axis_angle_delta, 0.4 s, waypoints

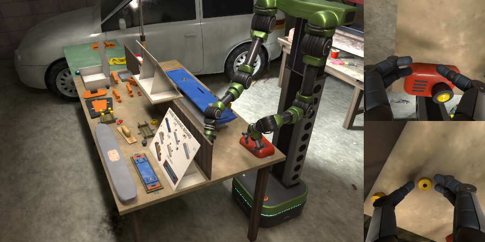R 621 95 -1, 0 -1 -100, -71 -71 0, 40, tips 0 -29 145, 12 28 146, -12 28 146. L 420 229 62, 2 -13 -99, 17 -98 13, 43, tips 0 30 130, 12 -30 131, -12 -29 131. Base. Camera 1340 1360 1154, -34 -77 -54, -91 41 -1

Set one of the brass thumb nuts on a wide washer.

right position: 0.0 -0.1 0.0; gripper: 3.1; thumb: 0.0 0.4 0.0; index: 0.0 -0.4 0.0; middle: 0.0 -0.4 0.0
left position: 0.0 0.0 0.0; rotation: 0.96 -0.28 0.01 0.1; gripper: 4.3; thumb: 0.0 0.0 0.0; index: 0.0 -0.1 0.0; middle: 0.0 0.0 0.0
base: 0.0 0.0 0.0
